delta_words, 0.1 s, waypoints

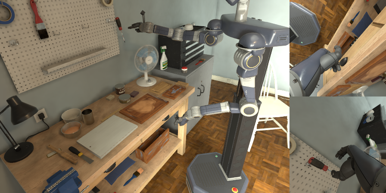R -125 295 1587, -89 17 43, 44 1 90, 47, tips 15 16 124, 24 78 125, 6 78 126, -10 41 66, -21 39 60. L 173 882 1168, -51 14 85, -7 -99 12, 0, tips 54 -89 73, 20 -35 108, 5 -38 105, -16 -134 108, -35 -118 92. Camera 1057, -3 51 86, 100 7 0

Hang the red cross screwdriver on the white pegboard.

R right 3 down 3 near 2 tipaway 0 close 1t500499500i500500500m500500500r500500499l500500500 L right 0t499500499i499500500m500501501r500501500l500500500
